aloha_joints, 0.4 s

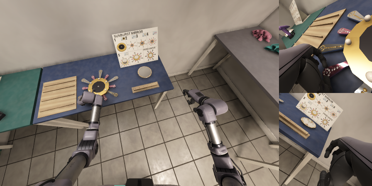R joints -6 33 121 33 -66 3, 470 -350 134, 13 4 -99, 96 25 13, 20, tips 16 22 108, 23 71 109, 5 43 74, -11 40 66, -27 38 60. L joints 13 10 76 -26 -81 77, 484 451 2, -3 0 -100, -22 -98 0, 12, tips 15 -27 109, 22 -63 110, 5 -45 62, -12 -43 56, -28 -40 51. Torso joints 634. Base. Head 0 66. Camera 219 0 786, 41 0 -91, 0 -100 0
[0.226, 0.176, 1.327, -0.461, -1.421, 1.352, 0.13, 0.015, -0.027, 0.109, 0.022, -0.063, 0.110, 0.005, -0.045, 0.062, -0.012, -0.043, 0.056, -0.028, -0.040, 0.051, -0.099, 0.578, 2.112, 0.583, -1.146, 0.049, 0.21, 0.016, 0.022, 0.108, 0.023, 0.071, 0.109, 0.005, 0.043, 0.074, -0.011, 0.040, 0.066, -0.027, 0.038, 0.060, 0.634, 0.000, 0.000, 0.000, 0.001, 1.150]

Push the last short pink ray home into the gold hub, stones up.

[0.244, 0.168, 1.304, -0.470, -1.420, 1.360, 0.00, 0.020, -0.046, 0.100, 0.021, -0.046, 0.101, 0.005, -0.045, 0.062, -0.012, -0.043, 0.056, -0.028, -0.040, 0.051, -0.098, 0.579, 2.112, 0.585, -1.146, 0.049, 0.21, 0.016, 0.022, 0.109, 0.023, 0.071, 0.109, 0.005, 0.044, 0.073, -0.012, 0.041, 0.065, -0.027, 0.038, 0.060, 0.634, 0.000, 0.000, 0.000, 0.001, 1.150]
